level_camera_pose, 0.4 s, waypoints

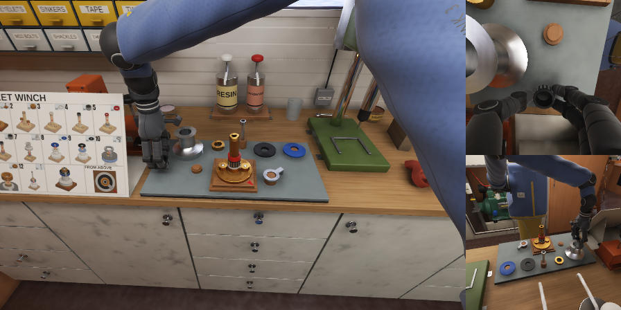R -232 446 525, 0 100 -2, -5 -2 -100, 31, tips 0 -28 176, 15 24 177, -15 25 178. Camera 499, 0 63 77, 100 0 0
R442612381500600498495498400031t500500500i500500500m500500500

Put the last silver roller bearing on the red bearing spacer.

R470585376500600498495498400017t500513496i500491497m500490497
